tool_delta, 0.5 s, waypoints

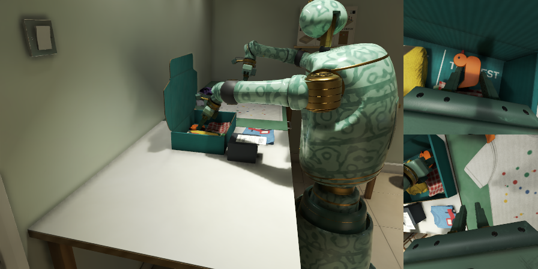R 222 307 1455, -21 95 -21, 21 25 94, 20. L -9 463 1296, -48 87 12, 24 0 97, 43. Base. Camera 1266, 0 37 93, 100 0 0

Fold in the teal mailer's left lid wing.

R500500500 L504500493500500500517 B500500500
